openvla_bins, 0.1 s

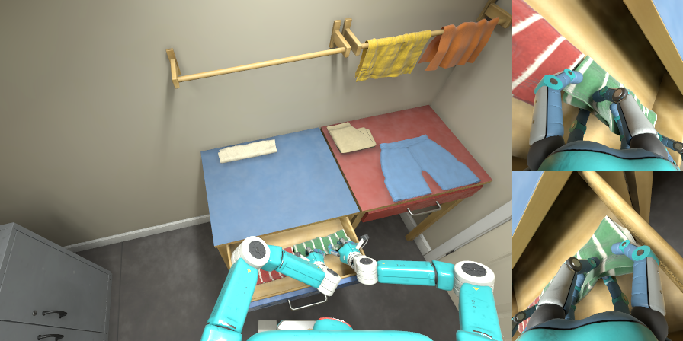R 346 308 1135, -13 -15 98, 19 97 17, 1, tips 0 -5 122, 35 0 123, 0 9 120, -37 0 124. L 209 339 1121, -14 -15 98, -19 -97 -17, 0, tips 0 0 116, 36 0 123, 0 -11 127, -37 0 123. Base. Camera 1868, -5 -56 -83

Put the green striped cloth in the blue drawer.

128 129 129 126 128 128 0 128 128 128 129 128 128 128 128 128 128 128 128 128 129 129 126 128 128 0 128 128 128 128 128 128 128 128 128 128 128 128 128 128 128
